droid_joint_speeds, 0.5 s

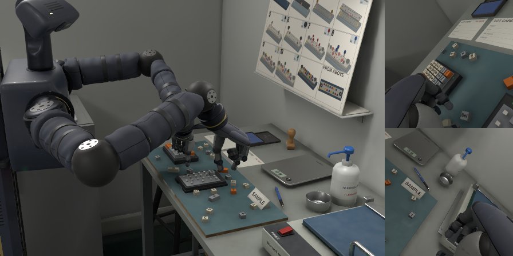R joints 105 75 -89 110 86 -73 24, 506 -343 223, -9 -1 -100, 97 21 -9, 12, tips 15 28 124, 15 66 126, 6 43 74, -10 40 66, -21 39 60. L joints 97 4 -111 90 84 -108 161, 491 55 62, 2 7 -100, -22 -97 -7, 12, tips 15 -28 124, 15 -66 125, 6 -44 74, -10 -40 66, -21 -39 60. Torso joints 577. Base. Camera 142 -1485 793, 21 91 -36, 97 -23 1

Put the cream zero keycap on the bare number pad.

[0.00, 0.00, 0.00, 0.00, 0.00, 0.00, 0.00, 0.89, 0.000, 0.000, 0.000, 0.000, 0.000, 0.000, 0.000, 0.000, 0.000, 0.000, 0.000, 0.000, 0.000, 0.000, 0.000, 0.02, 0.21, -0.09, 0.48, -0.11, 0.16, 0.10, 0.88, 0.000, 0.000, 0.000, 0.000, 0.000, 0.000, 0.000, 0.000, 0.000, 0.000, 0.000, 0.000, 0.000, 0.000, 0.000, -0.001, 0.000, 0.000, -0.002]
